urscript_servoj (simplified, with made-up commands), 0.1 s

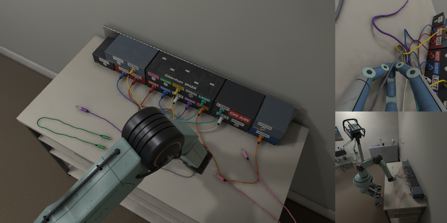R joints 23 49 103 -105 -54 84, 483 -20 23, 28 69 -67, 93 -2 37, 0, tips 0 -6 148, 6 4 148, -5 4 149. Torso joints 234. Base. Camera 63 -262 1046, 46 24 -86, 48 -88 2
servoj([0.3932, 0.8538, 1.7968, -1.8299, -0.9491, 1.4673])
rq_move(255)
set_thumb([0.000, -0.006, 0.148])
set_index([0.006, 0.004, 0.148])
set_middle([-0.005, 0.004, 0.149])
set_torso([0.234])
set_base([0.000, 0.000, 0.0000])

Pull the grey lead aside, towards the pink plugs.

servoj([0.4022, 0.8522, 1.7970, -1.8387, -0.9528, 1.4680])
rq_move(236)
set_thumb([0.000, 0.009, 0.140])
set_index([-0.012, -0.007, 0.136])
set_middle([0.014, -0.008, 0.135])
